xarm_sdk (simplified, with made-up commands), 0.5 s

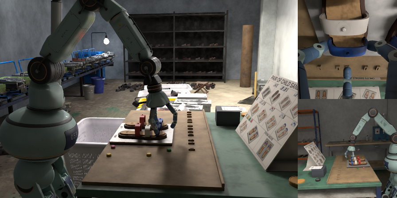R 500 -70 931, 20 -1 -98, 48 87 9, 72, tips 0 -46 147, 41 24 147, -33 19 146. Base. Camera 593 -1249 1299, -12 97 -21, 99 12 -1
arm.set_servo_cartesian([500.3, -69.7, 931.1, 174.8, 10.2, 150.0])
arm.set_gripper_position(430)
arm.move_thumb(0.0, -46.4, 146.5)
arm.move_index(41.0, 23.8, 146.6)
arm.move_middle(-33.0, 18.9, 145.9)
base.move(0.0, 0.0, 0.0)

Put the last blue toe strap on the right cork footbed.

arm.set_servo_cartesian([500.0, -69.9, 922.9, 174.8, 10.2, 150.0])
arm.set_gripper_position(340)
arm.move_thumb(0.0, -40.2, 146.2)
arm.move_index(34.9, 14.8, 145.5)
arm.move_middle(-32.6, 18.8, 145.8)
base.move(0.0, -0.1, 0.0)
